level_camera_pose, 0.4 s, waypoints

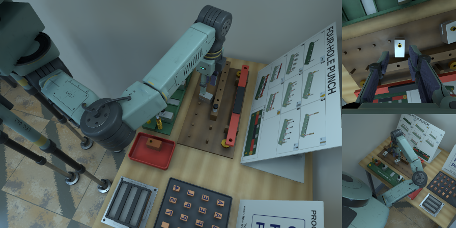R 87 585 476, 0 100 0, 55 0 84, 39. Base. Camera 687, -6 85 52, 100 7 0
R522646369500600500555500584039 B500500500

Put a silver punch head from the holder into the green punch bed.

R523659369500600500555500584039
